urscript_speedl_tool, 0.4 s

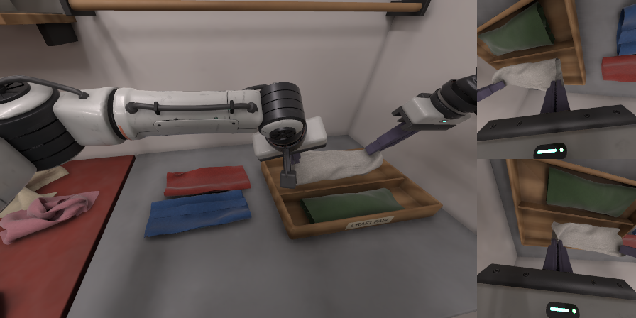R 364 285 424, -21 88 42, -97 -12 -23, 3. L 143 296 395, 34 74 58, -93 35 9, 2. Base. Camera 410, 0 60 80, 100 0 0

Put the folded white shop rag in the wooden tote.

speedl(in_tool([0.050, -0.006, 0.032, 0.01, 0.10, 0.03]), a=5) # right
rq_move(248) # right
speedl(in_tool([0.051, 0.013, 0.030, 0.00, -0.05, 0.04]), a=5) # left
rq_move(249) # left
set_base([0.000, 0.000, 0.000])
